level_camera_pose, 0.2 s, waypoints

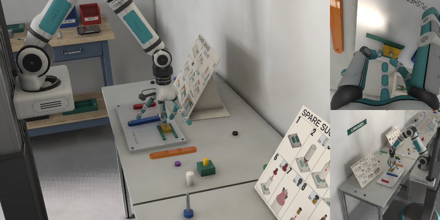R -43 727 1480, 0 100 0, 37 0 93, 24, tips 0 -20 146, 105 -34 136, 12 16 146, -12 16 146, -107 -35 135. Base. Camera 803, -3 42 91, 100 7 0
R489682620500600500537500593024t500500500i500500500m500500500r500500500l500500500 B500500500

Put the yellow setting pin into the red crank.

R494679609500600500535500594032t500497500i507498494m503504500r499503501l495498496
